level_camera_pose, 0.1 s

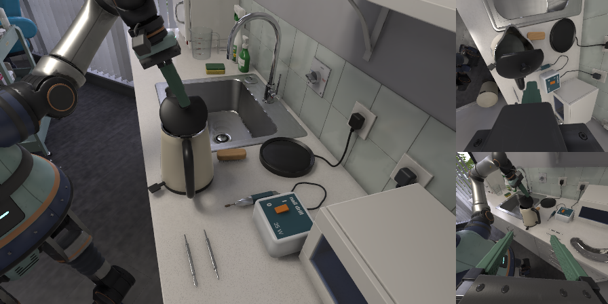R -282 201 158, 41 52 75, 76 26 -59, 80. L -82 318 535, 39 92 -5, 91 -38 16, 0. Camera 1516, 3 66 75, 100 -5 0
R430550290541552575576526441080 L479579384539592495591462516000

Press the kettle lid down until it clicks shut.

R430550290541552575576525441080 L477582393539592496591462517000
